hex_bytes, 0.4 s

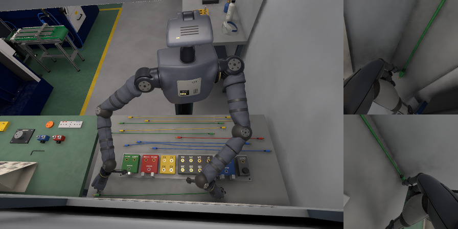R -535 1030 101, -56 81 16, -21 6 -98, 71, tips 15 -12 123, 17 105 124, 6 43 74, -10 40 66, -21 39 60. L 202 1013 76, 58 69 42, -14 -43 89, 70, tips 15 12 123, 15 -102 125, 6 -43 75, -10 -40 66, -21 -39 60. Base. Camera 1053, -7 87 49, 100 8 0

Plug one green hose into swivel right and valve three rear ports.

7AB8727708008008004118008008007DA80F7F68008008008008008008008008008038468157AE7E3831468800800800800800800800800800800800800800800800800800800
